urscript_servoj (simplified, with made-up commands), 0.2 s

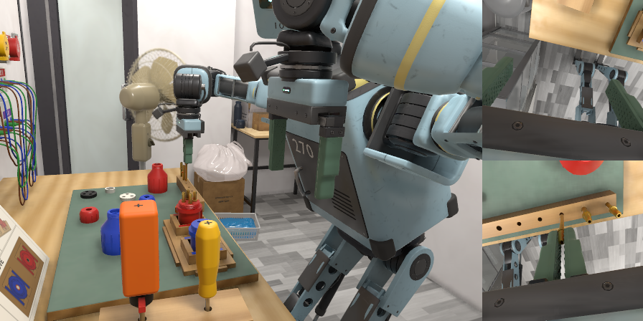R joints 126 65 -96 134 -84 89 -111, 366 -264 124, 0 0 -100, 0 -100 0, 6. L joints 135 71 -81 124 -68 109 -123, 360 332 256, -1 0 -100, 0 -100 0, 110. Torso joints 422. Base. Camera 593 705 383, -37 -90 -25, -93 37 5
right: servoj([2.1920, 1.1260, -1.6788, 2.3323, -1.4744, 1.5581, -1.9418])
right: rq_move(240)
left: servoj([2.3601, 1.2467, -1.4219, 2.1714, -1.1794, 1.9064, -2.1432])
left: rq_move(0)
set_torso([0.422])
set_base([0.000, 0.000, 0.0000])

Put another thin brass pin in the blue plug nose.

right: servoj([2.2680, 1.0404, -1.6344, 2.2964, -1.3648, 1.6061, -1.8885])
right: rq_move(254)
left: servoj([2.3598, 1.2472, -1.4220, 2.1681, -1.1805, 1.9075, -2.1467])
